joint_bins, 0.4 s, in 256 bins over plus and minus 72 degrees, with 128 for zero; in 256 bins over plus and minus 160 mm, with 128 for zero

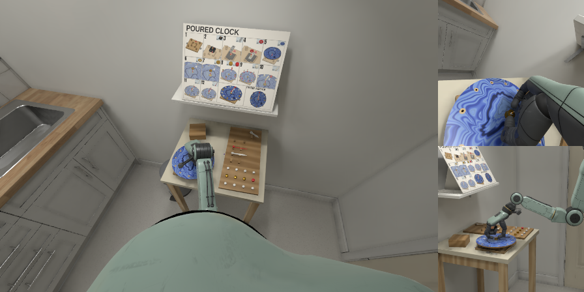R joints 10 8 106 12 -76 -17, 622 -38 46, 4 0 -100, 99 14 4, 11, tips 22 35 129, 23 78 131, 8 52 90, -13 48 80. Torso joints 710. Base. Head -17 53. Camera 101 -22 822, 58 -18 -80, -30 -96 0

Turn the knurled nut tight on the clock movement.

138 141 110 162 108 70 23 128 128 128 128 128 128 128 128 128 128 128 128 128 128 128 128 128 128
